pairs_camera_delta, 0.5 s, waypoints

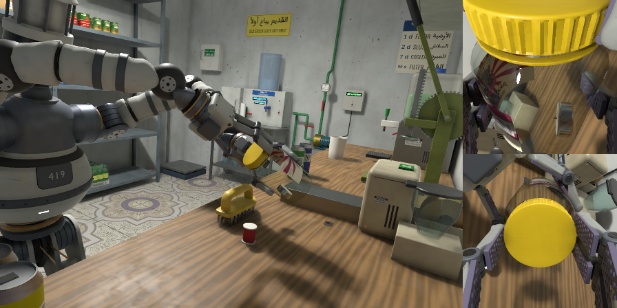R 47 -6 661, 73 57 38, 67 -48 -57, 67. L 113 45 686, 52 43 -74, -62 78 2, 83. Camera 342, 8 -97 -22

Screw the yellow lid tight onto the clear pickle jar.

R: position x=+1 y=+0 z=+0 rotation rx=+3.5 ry=+3.1 rz=+1.6 grip=-9 | L: position x=+0 y=-1 z=-1 rotation rx=-1.2 ry=-0.7 rz=-0.8 grip=-10
